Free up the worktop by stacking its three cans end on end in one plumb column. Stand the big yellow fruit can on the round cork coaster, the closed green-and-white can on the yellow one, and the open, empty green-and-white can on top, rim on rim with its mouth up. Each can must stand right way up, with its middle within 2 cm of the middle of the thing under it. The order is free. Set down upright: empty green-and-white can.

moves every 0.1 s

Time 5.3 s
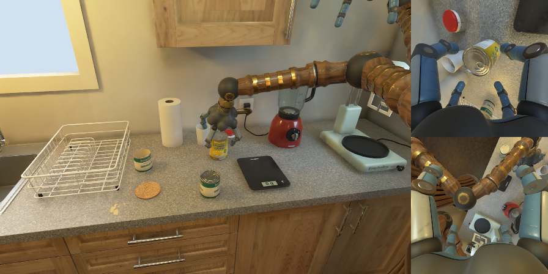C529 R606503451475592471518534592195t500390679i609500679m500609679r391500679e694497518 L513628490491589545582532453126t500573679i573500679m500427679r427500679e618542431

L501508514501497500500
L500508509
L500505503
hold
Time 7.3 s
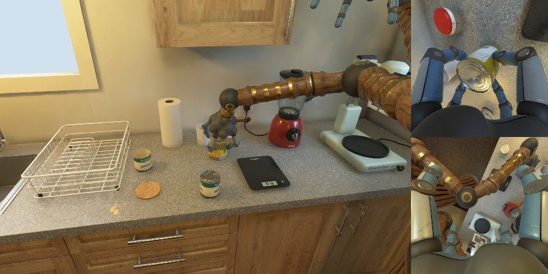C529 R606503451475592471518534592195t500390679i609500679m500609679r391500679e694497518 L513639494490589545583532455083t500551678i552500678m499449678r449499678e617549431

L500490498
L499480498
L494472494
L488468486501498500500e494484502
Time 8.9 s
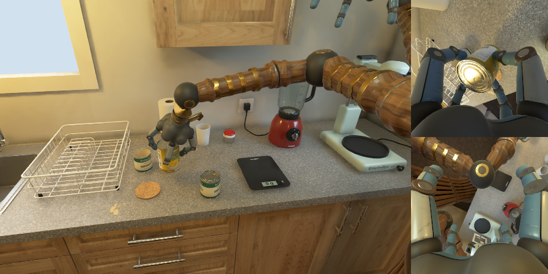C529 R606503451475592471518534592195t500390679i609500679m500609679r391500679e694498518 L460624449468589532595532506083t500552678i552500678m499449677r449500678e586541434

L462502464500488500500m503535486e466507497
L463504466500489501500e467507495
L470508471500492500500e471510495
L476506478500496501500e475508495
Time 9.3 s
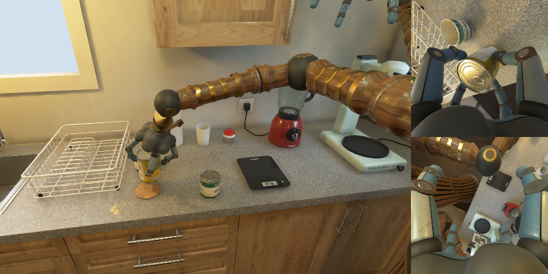C529 R606503451475592471518534592195t500390679i609500679m500609679r391500679e694497519 L444627436465590527593531519083t500552678i552500678m499449677r449500678e572544432

L486511484e482510496
L493507492500499501500
L499504496
Lr535503485
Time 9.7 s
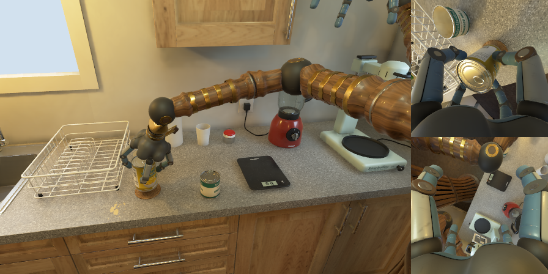C529 R606503451475592471518534592195t500390679i609500679m500609679r391500679e694498518 L441631433464589526593532520083t500552678i552500678m499449677r449500678e568547431

hold
hold
L500504498
L500510497
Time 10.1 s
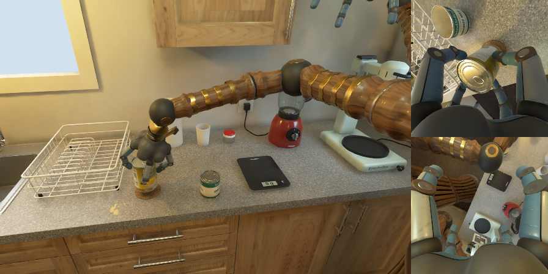C529 R606503451475592471518534592195t500390679i609500679m500609679r391500679e694498518 L441633433464589526593532520083t500552678i552500678m499449677r449500678e568548431

L500512497
L500509498
L501506498
L501503498
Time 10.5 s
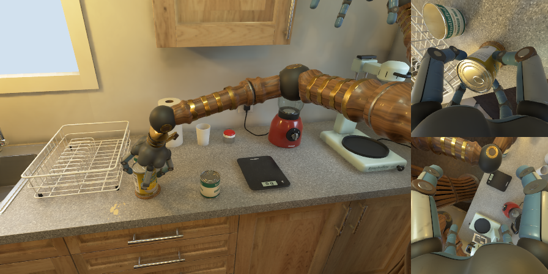C529 R606503451475592471518534592195t500390679i609500679m500609679r391500679e694498518 L441637433464589526593532520083t500552678i552500678m499449677r449500678e567551430

hold
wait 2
L500500499t500480493i472500490m503527491r527503490
L501498499t500493498i490500498m501509498r510501498
L501497498t500501500i500500501m500500501r499500500
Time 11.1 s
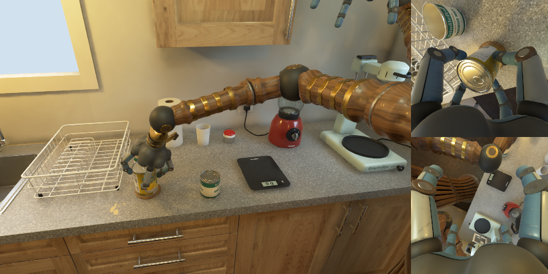C529 R606503451475592471518534592195t500390679i609500679m500609679r391500679e694498518 L441637433464590526593532520084t500552678i552500678m499449678r449500678e567551430

L500494498t500501500i501500500m500499500r499500500
L500487499t500501500i501500500m500499500r499500500e497492500
L501479499t500501500i502500499m500498499r499500500e499486501
L502471498t500505500i505499500m501494500r495500500e500484501
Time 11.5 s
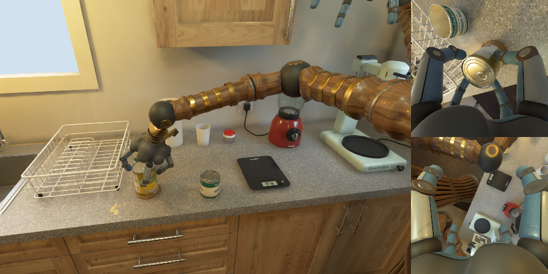C529 R606503451475592471518534592195t500390679i609500679m500609679r391500679e694498518 L441632433464589526593532520089t500555678i554501678m499446678r446500679e567548431

L505467497t500512500i511499500m501489500r488500500e504481502
L515469497500501500500t500509500r490500500e511483503
L528478495500503499500m500494500e522489505
L540485494500507500500e530490505
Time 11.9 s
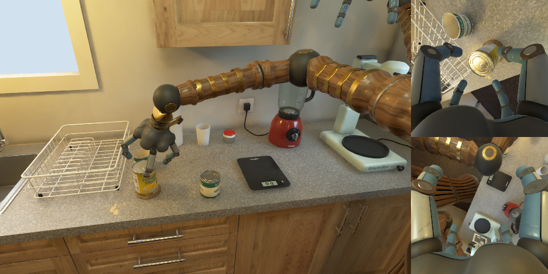C529 R606503451475592471518534592195t500390679i609500679m500609679r391500679e694497518 L448619432464589527593532518109t500565678i564500678m500436678r436500679e574540432

L549494492500510500500e536494505
L553498492500511500500m500499500e536497503
L553503492500511499500e536499502
L552507492500512499500e535502501
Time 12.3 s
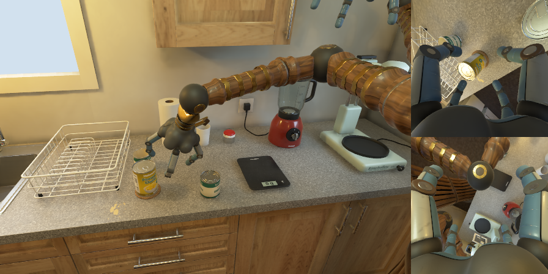C529 R607503451475592471518534592195t500390679i609500679m500609679r391500679e694498518 L470618429468589533595532503110t500565678i565500678m500435678r435500678e591538434

L551508493500512499500e536504500
L551514493500512499500e535507499
L549518494500511499500e533510497
Re501503501 L542521497500510499500e528512497
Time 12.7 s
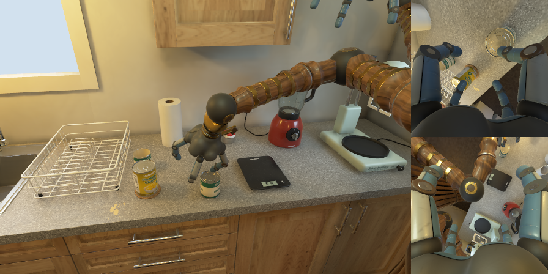C529 R606503451475592471518534592195t500390679i609500679m500609679r391500679e694498519 L492624427474589538594533487110t500565678i565500678m500435678r435500678e607541433

L533525499500509499500e521516497
L521526501500506499500e511517497
L511524502500504499500e506513499
L504519502
